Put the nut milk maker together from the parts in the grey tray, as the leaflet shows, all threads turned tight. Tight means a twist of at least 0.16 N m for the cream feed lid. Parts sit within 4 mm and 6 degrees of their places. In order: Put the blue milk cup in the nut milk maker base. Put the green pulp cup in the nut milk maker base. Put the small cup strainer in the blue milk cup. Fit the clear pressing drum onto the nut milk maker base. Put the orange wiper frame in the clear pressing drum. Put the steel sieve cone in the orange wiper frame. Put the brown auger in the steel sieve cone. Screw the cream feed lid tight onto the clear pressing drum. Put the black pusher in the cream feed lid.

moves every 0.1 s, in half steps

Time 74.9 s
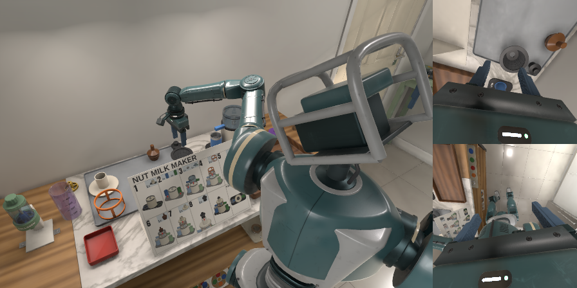C539 R631587383500600499576499435110e644556314 L454677472501600500437500578060e529608462

L423528432500496500500
L423528432499496502500
L424528435499496502500
L424528435500496500500
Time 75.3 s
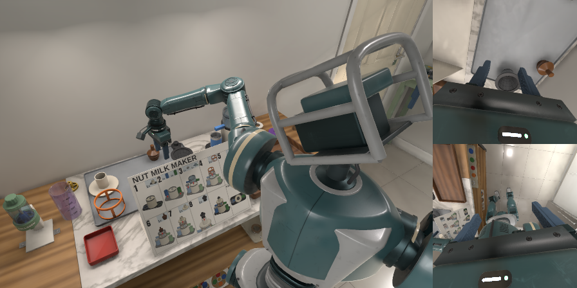C539 R631587383500600499576499435110e644556314 L437683457501600500435500576060e512611462

L422528434502494501500
L424528435
L425528434499496502500
L425528434499496502500
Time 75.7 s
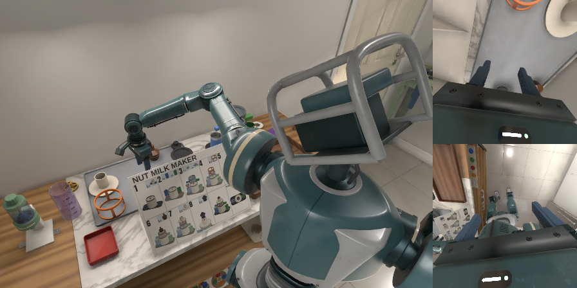C539 R631587383500600499576499435110e644556314 L420689442500600500432500574060e493614459

L423528432500496500500
L422528434500496500500
L424528435502494501500
L428528439
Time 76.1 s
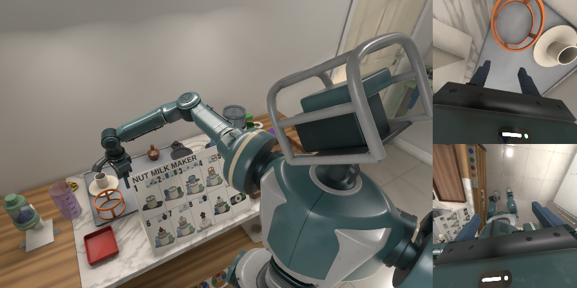C539 R631587383500600499576499435110e644556314 L403696428500600500430500571060e474619449

L433526443499496502500
L444520451499496502500
L455516460
L468512473
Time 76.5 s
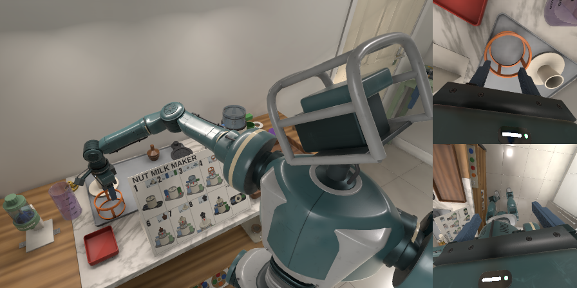C539 R631587383500600499576499435110e644556314 L391700417500600500428500570060e461623438

L480506484
L491502493
hold
L500500500500498500500
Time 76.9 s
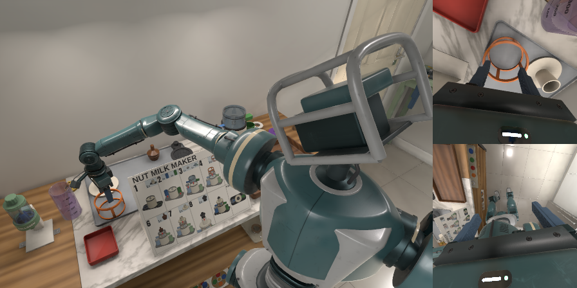C539 R631587383500600499576499435110e644556314 L389701416500600500428500570060e459624436

L500500500
hold
hold
L500514503
L499530507
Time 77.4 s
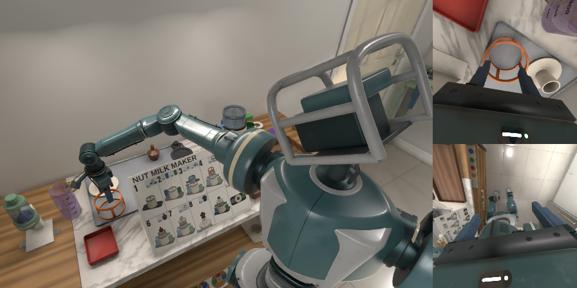C539 R631587383500600499576499435110e644556314 L389702416500600500428500569060e459624435

L499534504
L499528502
L500522500
L500516500500500500519
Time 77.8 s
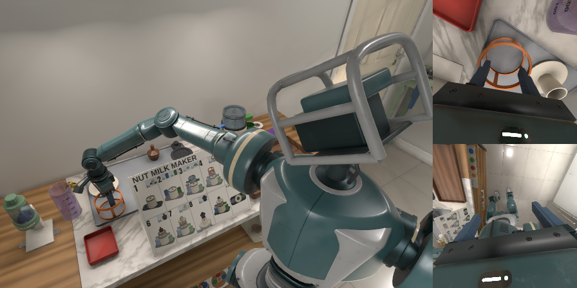C539 R631587383500600499576499435110e644556314 L389708417500600500428500569060e457626433

L500508500
hold
hold
hold
hold
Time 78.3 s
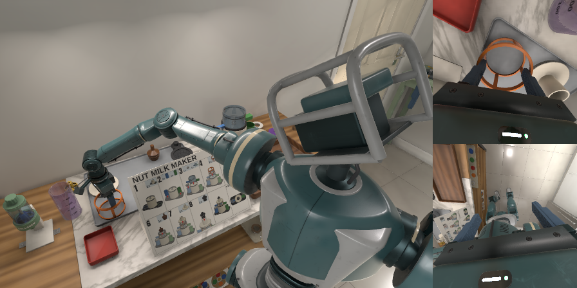C539 R631587383500600499576499435110e644556314 L389709417500600500428500569076e457626433

L506476505500502500500
L517454514500506500500
L535442530500512500500
L553438546500518500500
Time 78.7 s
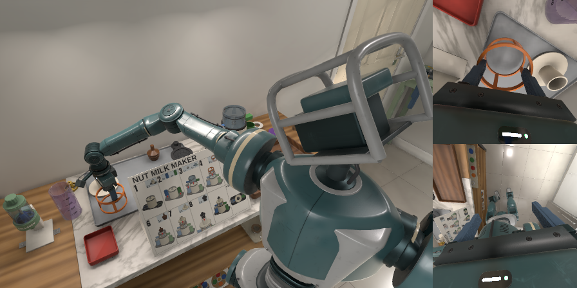C539 R631587383500600499576499435110e644556314 L393701420500600500431500573076e462623439

L565444556500524500500
L572454561500526500500
L575460563500526500500
L576462565500526500500
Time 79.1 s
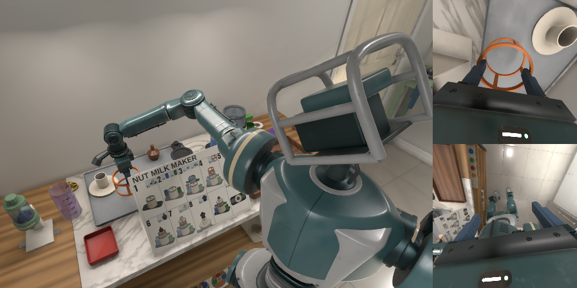C539 R631587383501600499576499435110e644556314 L409690434499600500446499584076e479617453

L576464565498526499500
L576464565498526499500
L576464565498528499500
L576464565501528498500
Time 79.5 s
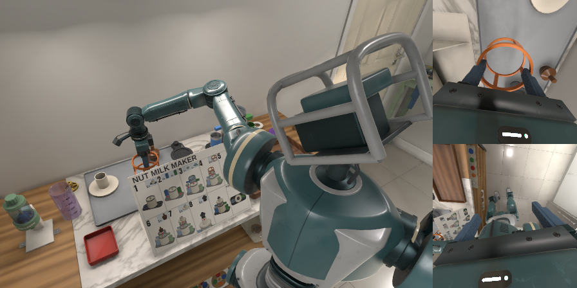C539 R631587383501600499576499435110e644556314 L426682448499600500465500594076e499611460

L575464566501526498500e583486514
L575464566500526500500
L575466566498526499500
L576464565498526499500
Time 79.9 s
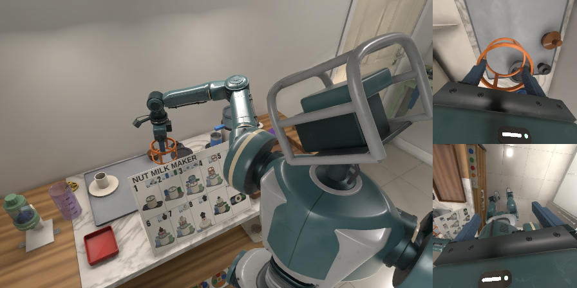C539 R631587383500600499576499435110e644556314 L442674463500600500484500599076e517608462

L576464565501526498500
L576464565501526498500
L575464566500526500500
L575464566500526500500
